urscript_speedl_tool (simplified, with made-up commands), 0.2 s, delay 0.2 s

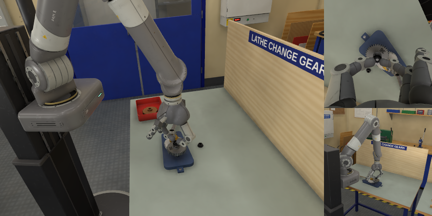R 7 534 642, 0 100 0, -78 0 62, 10, tips 0 -19 158, 30 108 170, 0 14 160, -30 101 175. Base. Camera 619, -4 51 86, 100 9 0

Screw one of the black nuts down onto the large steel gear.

speedl(in_tool([-0.006, 0.000, 0.000, -0.01, 0.00, 2.19]), a=5)
rq_move(255)
set_thumb([0.000, 0.005, 0.000])
set_index([0.000, 0.000, 0.000])
set_middle([0.000, -0.005, -0.003])
set_ring([0.000, 0.000, 0.000])
set_base([0.000, 0.000, 0.00])
